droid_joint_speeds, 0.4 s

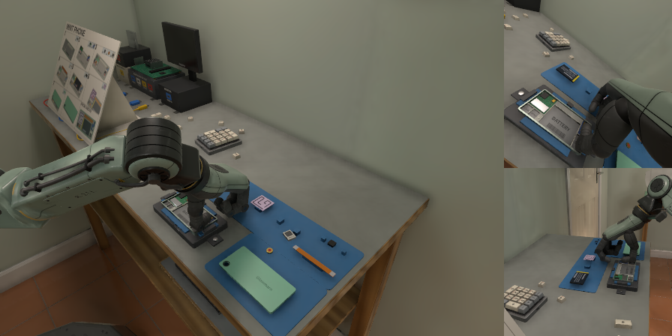R joints 61 4 111 31 -93 -45, 392 -319 12, 1 6 -100, 99 -12 0, 17, tips 23 31 126, 23 83 131, 8 52 89, -14 48 80. Torso joints 623. Camera 40 -660 461, 67 48 -56, 58 -82 -2

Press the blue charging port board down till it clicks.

[0.00, -0.01, -0.04, 0.00, 0.04, -0.02, 0.82, -0.002, -0.004, 0.001, 0.000, 0.000, 0.000, 0.000, 0.000, 0.000, 0.000, 0.000, 0.000, -0.002]
